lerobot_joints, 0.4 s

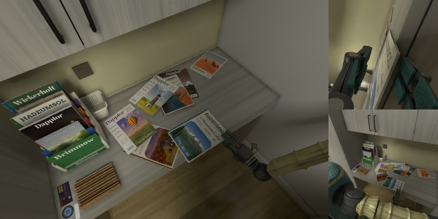R joints 52 69 62 115 108 -71 47, 576 -360 10, 99 16 1, 1 -1 -100, 49. Torso joints 725. Base. Camera 340 66 909, 52 -20 -83, -46 -89 -7
{"j1.pos": 52.1, "j2.pos": 69.2, "j3.pos": 62.4, "j4.pos": 114.9, "j5.pos": 107.6, "j6.pos": -71.4, "j7.pos": 47.4, "grip.pos": 44, "t1.pos": 725.2, "forward.pos": 0.0, "left.pos": 0.0, "turn_left.pos": 0.0}

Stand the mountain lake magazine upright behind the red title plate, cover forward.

{"j1.pos": 52.1, "j2.pos": 69.2, "j3.pos": 62.4, "j4.pos": 114.9, "j5.pos": 107.7, "j6.pos": -71.3, "j7.pos": 47.6, "grip.pos": 0, "t1.pos": 725.2, "forward.pos": 0.0, "left.pos": 0.0, "turn_left.pos": 0.0}
